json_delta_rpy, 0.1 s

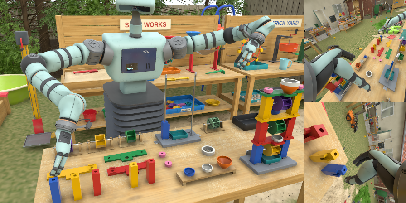R 603 -434 133, -3 -45 -89, 100 -6 0, 46, tips 13 10 105, 17 68 105, 4 68 105. L 476 333 381, -27 -42 -87, -84 54 0, 81, tips 13 10 103, 18 -89 104, 3 -90 105. Base. Camera 1275 -373 594, -87 34 -37, 36 93 1

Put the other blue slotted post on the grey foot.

{"right": {"position": {"x": 0.6, "y": -1.8, "z": -15.5}}, "left": {"position": {"x": -0.2, "y": 0.3, "z": 0.0}}}
